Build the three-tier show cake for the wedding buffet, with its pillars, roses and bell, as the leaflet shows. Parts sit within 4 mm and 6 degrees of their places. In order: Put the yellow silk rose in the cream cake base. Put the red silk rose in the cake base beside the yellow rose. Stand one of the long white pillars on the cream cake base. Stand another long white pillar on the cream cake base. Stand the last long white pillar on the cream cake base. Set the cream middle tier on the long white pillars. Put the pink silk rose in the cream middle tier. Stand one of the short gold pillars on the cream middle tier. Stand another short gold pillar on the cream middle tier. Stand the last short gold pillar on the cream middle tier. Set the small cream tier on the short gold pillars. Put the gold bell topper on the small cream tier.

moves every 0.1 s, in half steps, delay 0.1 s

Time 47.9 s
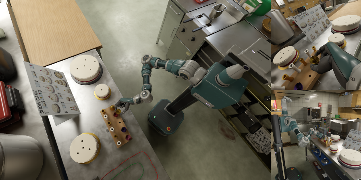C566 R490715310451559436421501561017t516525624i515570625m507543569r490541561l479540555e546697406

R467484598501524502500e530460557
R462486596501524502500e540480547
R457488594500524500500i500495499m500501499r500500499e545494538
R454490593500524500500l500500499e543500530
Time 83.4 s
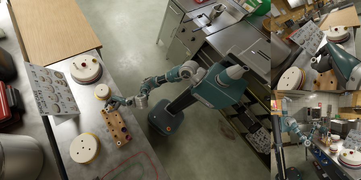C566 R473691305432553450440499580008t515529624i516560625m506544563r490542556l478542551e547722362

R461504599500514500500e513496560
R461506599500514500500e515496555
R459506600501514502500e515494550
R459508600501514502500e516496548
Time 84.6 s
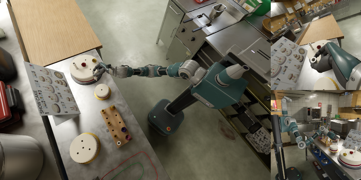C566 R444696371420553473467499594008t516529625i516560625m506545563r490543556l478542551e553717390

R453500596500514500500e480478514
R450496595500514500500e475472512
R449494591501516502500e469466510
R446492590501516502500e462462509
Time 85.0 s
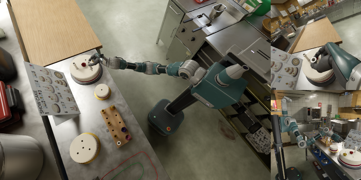C566 R432696392417553481477499597008t516529625i516560625m506545563r490543556l478542551e550712393

R443490590500514500500e457456507
R445488584500514500500e455450504
R451488577501512502500e456448501
R461496561501510502500t501515495e464458499
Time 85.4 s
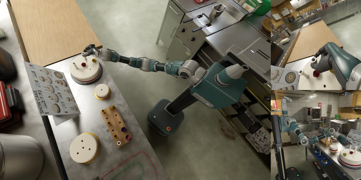C566 R418695413416553490488499599008t516529625i516560625m506545563r490543556l478542551e539701395

R474506543500508500500e474470497
R487518524e487486495
R497526508e496498495
R503518501
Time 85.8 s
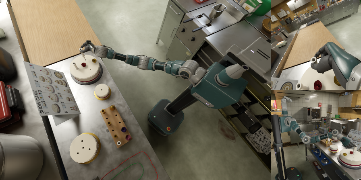C566 R413698420416553493491499600008t516529624i516560625m506545563r490543556l478542551e536697395

R504506500500502500500
hold
hold
hold
hold
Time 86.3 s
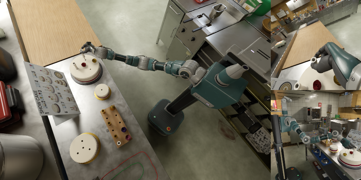C566 R413700420416553494492499600008t516529624i516560625m506545563r490543556l478542551e536698394

R504496498
hold
hold
R504496500
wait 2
R505510502
R506520504
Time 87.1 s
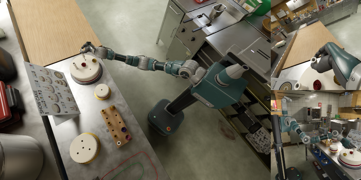C566 R413699420416553494492499600008t516529624i516560625m506545563r490543556l478542551e536698394

R505522502
R503518501
R504524498
R504530498
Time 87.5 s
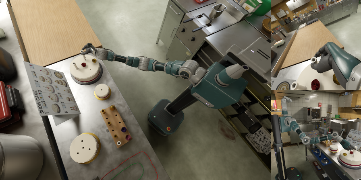C566 R413704420416553494492499600008t516529624i516560625m506545563r490543556l478542551e537699394

R504532500
R503524501
R504512500
hold
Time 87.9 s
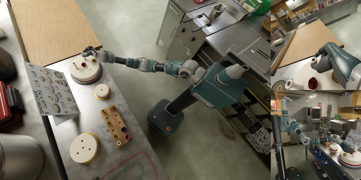C566 R413711420416553494492499600008t516529624i516560625m506545563r490543556l478542551e538702392

R504498500
hold
Rt500512497i501490497
Rt500504499i500497499
Rt500499500i500501500
Rt500499500i500501500
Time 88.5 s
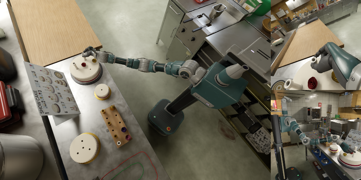C566 R414711420416553494492499600009t515529624i516561626m506545563r490543556l478542551e538702392

Rt500498500i500501500
Rt500498500i500502500
Rt500494500i500507500m500500502r500499501l500499501
Rt500491500i500511500m500500504r500500503
Rt500494500m500499504r500499505l501498505
Rt500498500m500499508r500497505l501499504
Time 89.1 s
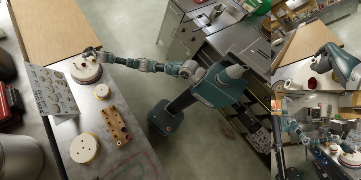C566 R413711420416553494492499600022t515521624i516570626m506545566r490543558l478541552e538702392

Rm500499507r500498506l501499506
Rr500500503
R504494500m500500503r500500503l500499504
R504478500i499500500r500500502l500500502
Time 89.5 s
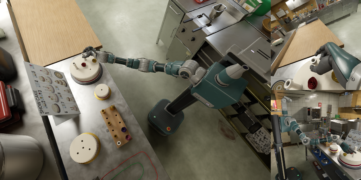C566 R413711420416553494492499600023t515520624i516573626m506543573r490541564l479540557e538702392

R504458498l500500501e494484510
R508450489501498502500e497486512
R518454478500496500500
R533466458500492500500
